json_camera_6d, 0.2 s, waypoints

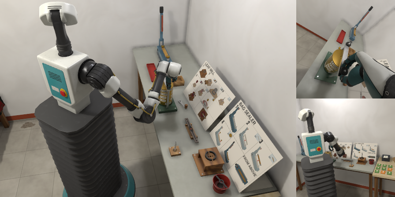R 136 -84 1638, 1 77 64, -1 -64 77, 25, tips 15 25 125, 24 66 126, 6 66 126, -10 40 66, -21 39 59. Base. Camera 1215, 0 -76 -65
{"arm": {"position": [0.136, -0.084, 1.638], "rotation": [-1.000, 0.012, -0.005, -0.011, -0.639, 0.769], "gripper": 0.025, "thumb": [0.015, 0.025, 0.125], "index": [0.024, 0.066, 0.126], "middle": [0.006, 0.066, 0.126], "ring": [-0.010, 0.040, 0.066], "little": [-0.021, 0.039, 0.059]}, "base": [0.000, 0.000, 0.000]}

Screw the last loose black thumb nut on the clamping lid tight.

{"arm": {"position": [0.136, -0.084, 1.638], "rotation": [-0.886, -0.294, 0.358, 0.463, -0.571, 0.678], "gripper": 0.010, "thumb": [0.016, 0.031, 0.123], "index": [0.023, 0.061, 0.124], "middle": [0.006, 0.063, 0.125], "ring": [-0.010, 0.041, 0.066], "little": [-0.021, 0.039, 0.059]}, "base": [0.000, 0.000, 0.000]}
